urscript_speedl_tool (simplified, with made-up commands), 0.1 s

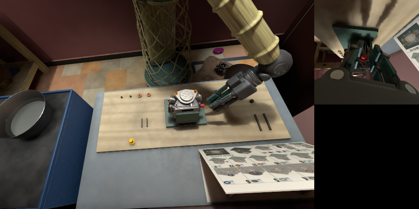R 180 553 293, -68 70 -21, 4 -25 -97, 27. Camera 670, -9 87 48, 99 10 0

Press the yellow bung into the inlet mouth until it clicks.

speedl(in_tool([-0.084, 0.081, -0.108, 0.32, 0.85, -0.13]), a=5)
rq_move(171)
